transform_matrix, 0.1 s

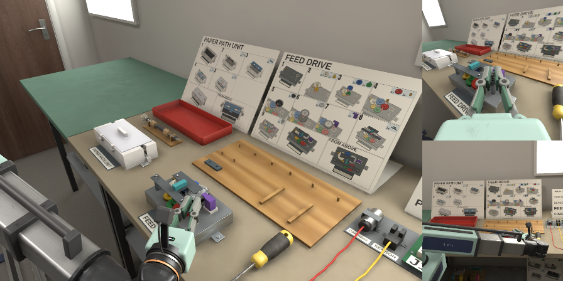R 451 -456 98, 82 58 3, 58 -82 0, 8. Base. Camera 203 -847 512, 54 68 -50, 77 -63 -4
matrix: -0.022 0.578 0.816 0.451 -0.014 -0.816 0.578 -0.456 1.000 0.001 0.026 0.098; gripper: 0.008
base: 0.000 0.000 0.000

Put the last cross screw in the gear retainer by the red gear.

matrix: -0.012 0.578 0.816 0.450 -0.014 -0.816 0.578 -0.456 1.000 -0.005 0.018 0.096; gripper: 0.000
